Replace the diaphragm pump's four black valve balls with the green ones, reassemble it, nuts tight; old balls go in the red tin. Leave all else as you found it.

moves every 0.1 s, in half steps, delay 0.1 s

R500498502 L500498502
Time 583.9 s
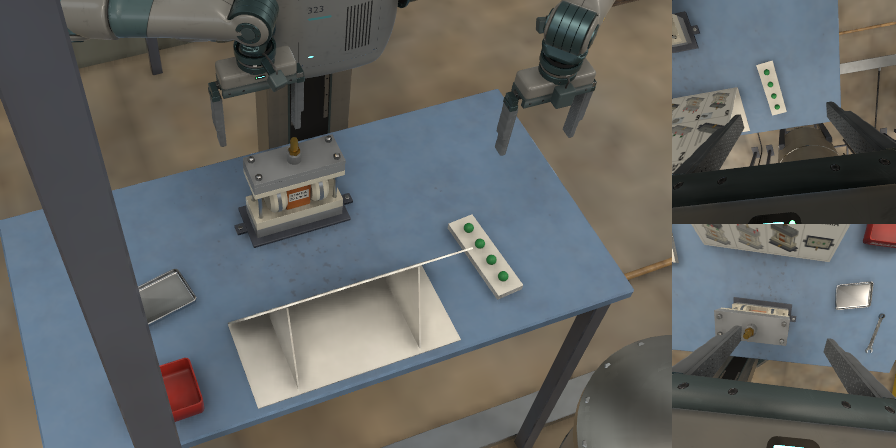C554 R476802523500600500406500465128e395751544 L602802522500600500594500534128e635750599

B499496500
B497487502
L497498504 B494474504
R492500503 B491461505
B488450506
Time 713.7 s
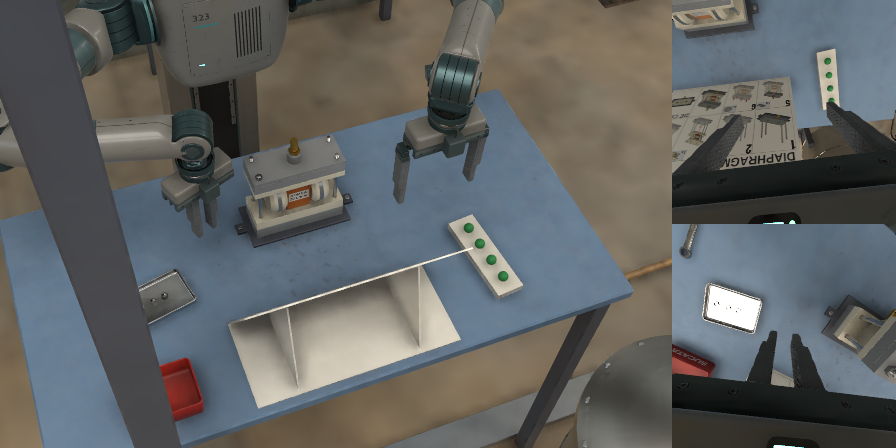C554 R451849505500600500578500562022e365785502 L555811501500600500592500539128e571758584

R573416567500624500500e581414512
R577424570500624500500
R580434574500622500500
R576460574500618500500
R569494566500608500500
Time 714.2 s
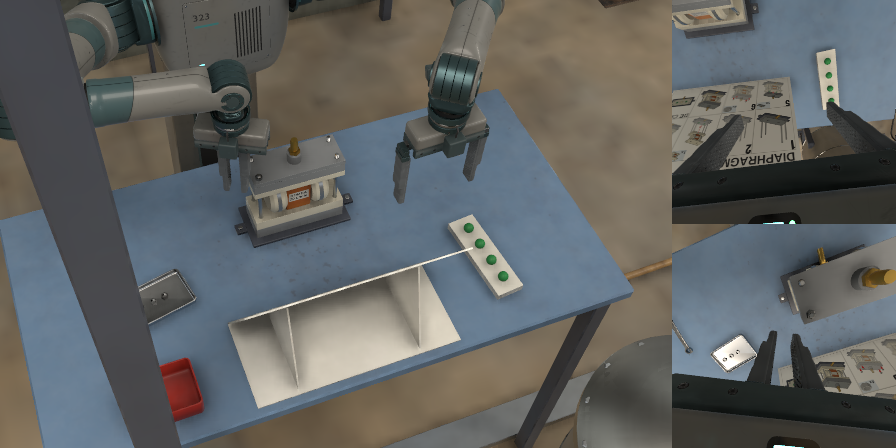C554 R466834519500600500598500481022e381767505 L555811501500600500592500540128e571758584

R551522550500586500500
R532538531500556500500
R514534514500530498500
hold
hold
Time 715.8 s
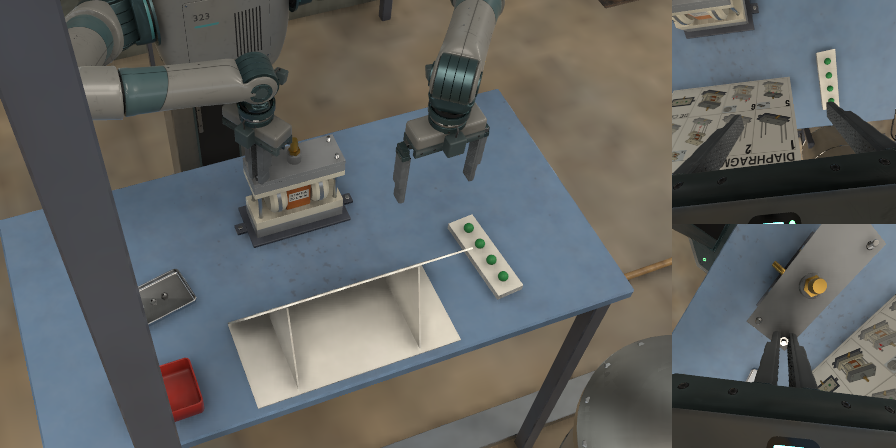C554 R475839527499600500584501445012e393762506 L555811501500600500592500540128e571758584

R500498500500362498500
R502498500500358498500
R502498500500356498500e505544482
R502498500500356498500
R502498500500356498500
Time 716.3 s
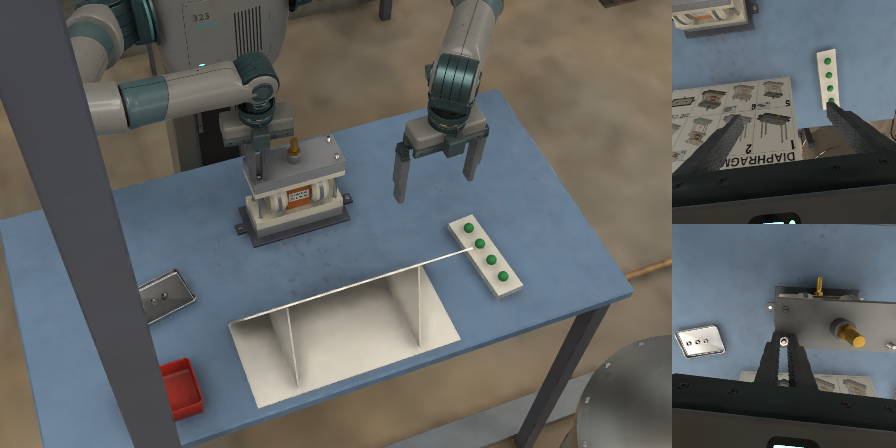C554 R474839527499600500593501536012e394770503 L555811501500600500592500539128e571758584

R504498501500356498500
R504498501502356498500
R504498501502356498500e508544487
R504498503502356498500
R506498503500356498500
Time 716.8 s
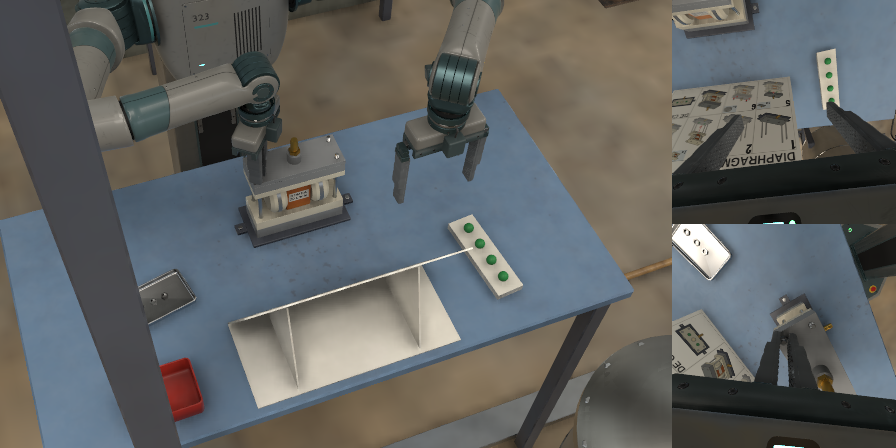C554 R474839526499600500520500598012e395778500 L555811501500600500592500540128e571758584

R506498503500354498500
R506498503502354498500e508542489
R505498505502356498500
R505498505502356498500
R505498505502356498500
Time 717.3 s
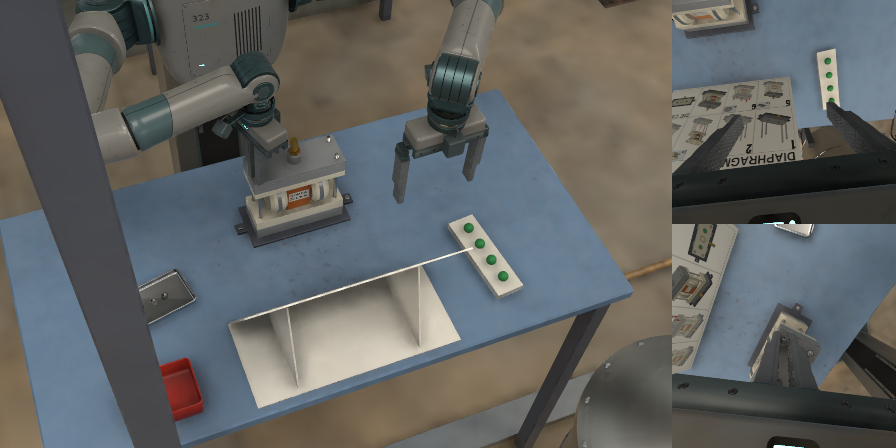C554 R474839526499600499428500569012e397785498 L555811501500600500592500539128e571758584

R505498505502356498500e509538493
R503498507502356500500
R503498507502358500500
R503498507502360500500e507520497
R503498507502360500500e502502500
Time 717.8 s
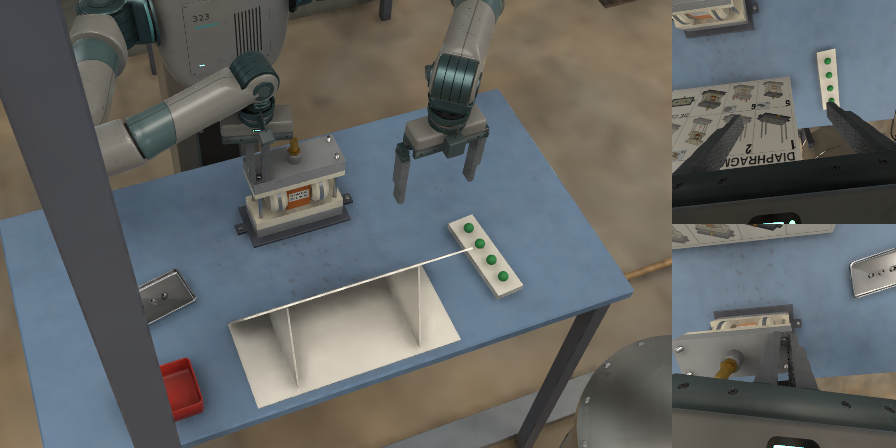C554 R475839526500600499403500477012e399792497 L555811501500600500592500540128e571758584

R501498506502362500500
R501498506502362500500
R501498506502364500500e502510498
R501498506502392500500e498490502
R501498504502434500500
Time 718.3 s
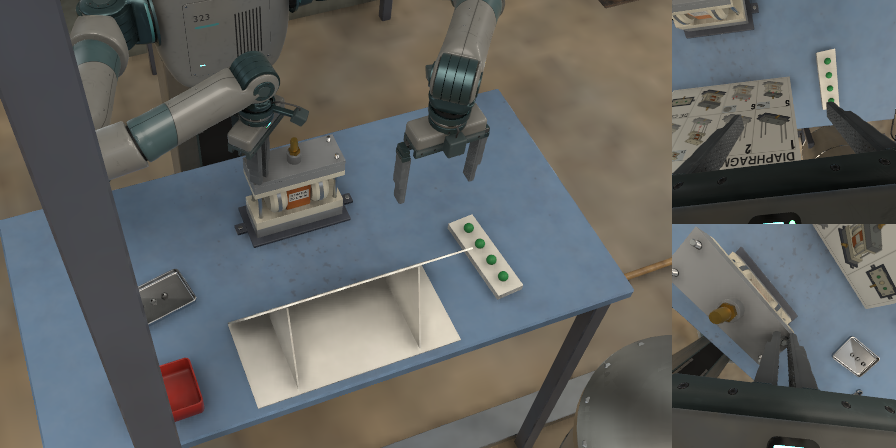C554 R475838526500600500463500407012e400794497 L555811501500600500592500540128e571758584

hold
R499500504
hold
hold
R499500504500500500510
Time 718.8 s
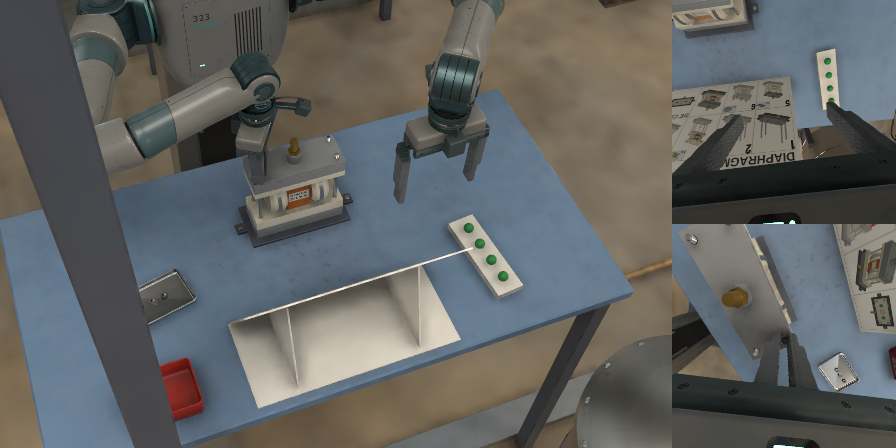C554 R475838526500600500482500402012e399792497 L555811501500600500592500540128e571758584

hold
hold
hold
R498498502500512498500e493484503
R498498502500552498500e487458508
R498496502500596500500
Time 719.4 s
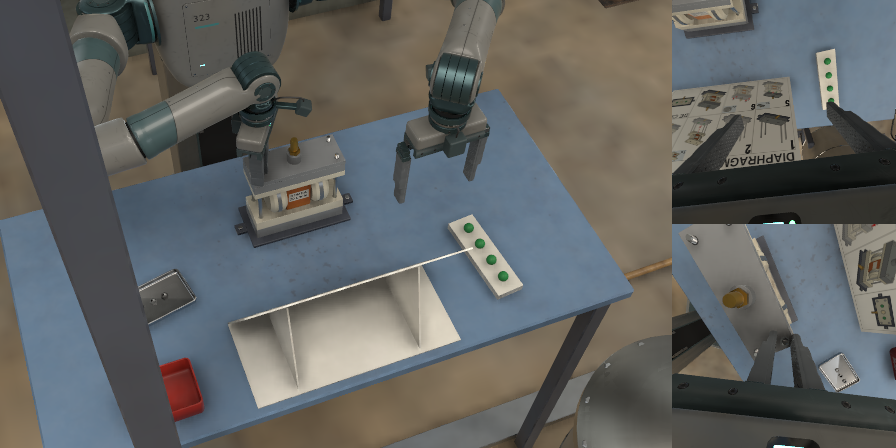C554 R475839527500600500481500402022e399792497 L556811501500600500592500540128e571758584

R498496502500626500500
R500498502498638500500e491460509
R500498502498642500500
R500498502498644500500
R498498502500644500500e490464511
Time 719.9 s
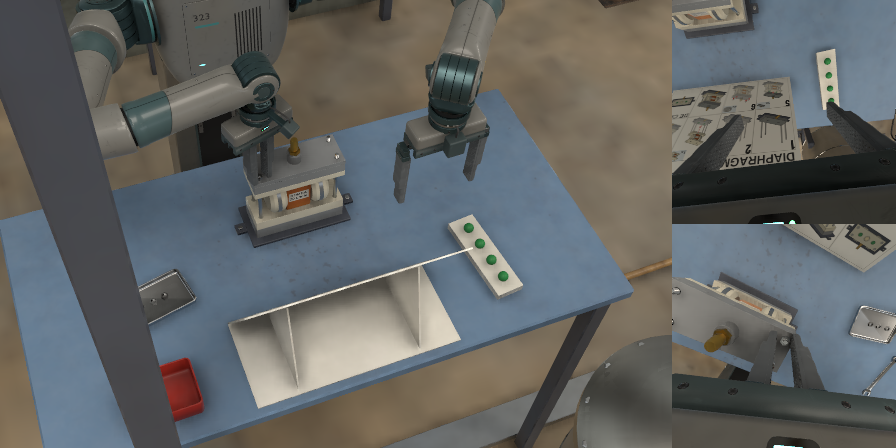C554 R475839526500600500416500445022e396782499 L555811501500600500592500540128e571758584

R498498502500644498500
R498498502500642498500
R498498502500642500500
R498498502500640500500
R500498502498640500500
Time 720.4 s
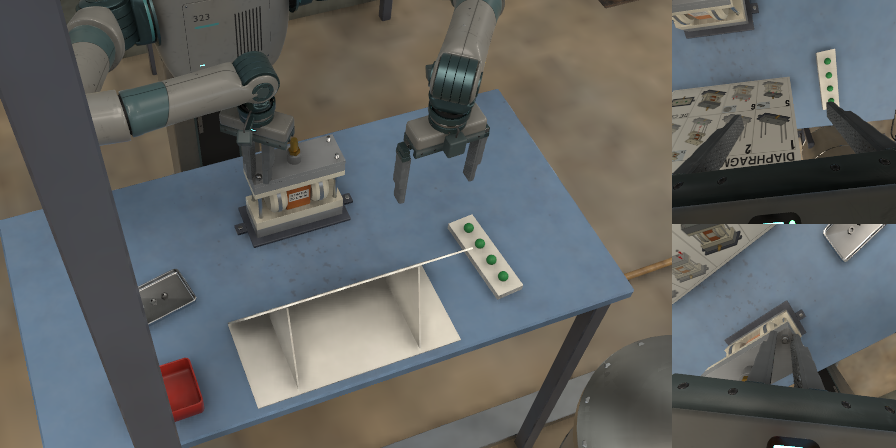C554 R475839527500600500409500541022e394774501 L555811501500600500592500540128e571758584

R500498502498640500500
R499498504498640500500
R498498502500642500500
R498498502500642500500
R498498502498644500500e497458518
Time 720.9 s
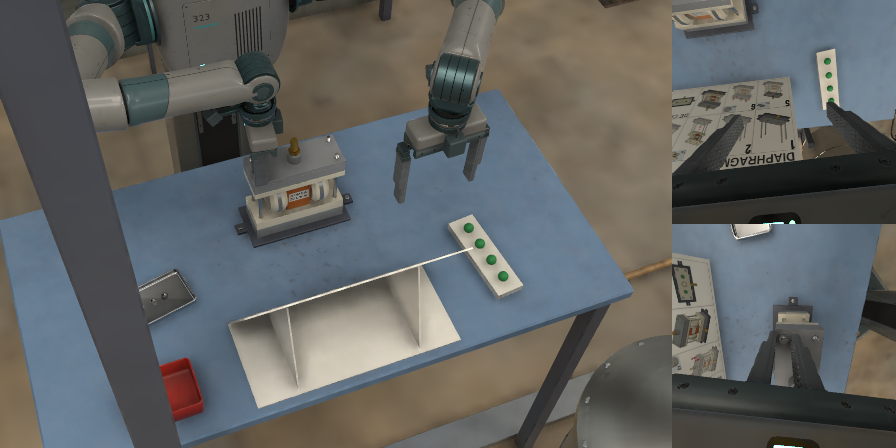C554 R475839527499600500495500600022e394766505 L555811501500600500592500540128e571758584

R500498502498644500500
R500498502498644500500
R500498502498642500500e501454524
R498498502498642498500
R498496502498642500500
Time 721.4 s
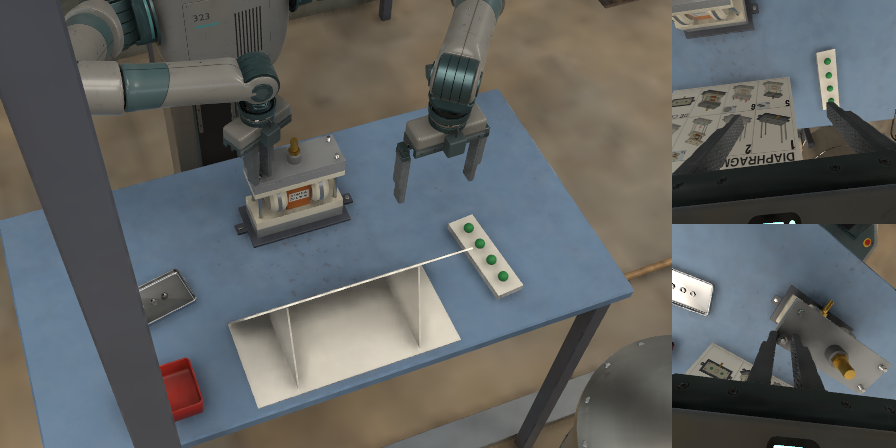C554 R475839527500600500582500558022e393756509 L556811501500600500592500540128e571758584

R498496502500644500500e504450529
R500496502500644500500
R500498502500644500500
R500498502498632500500
R498498502498594500500
